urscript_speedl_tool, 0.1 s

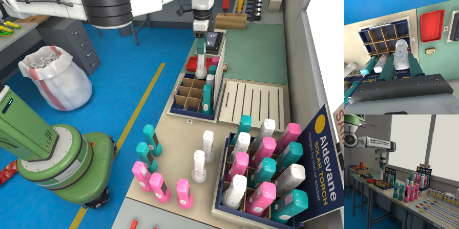R 75 432 684, 0 100 0, 31 0 95, 38. Base. Camera 630, -8 78 62, 99 11 0

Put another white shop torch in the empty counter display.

speedl(in_tool([0.001, 0.031, 0.018, 0.00, 0.00, 0.00]), a=5)
rq_move(255)
set_base([0.000, 0.000, 0.00])
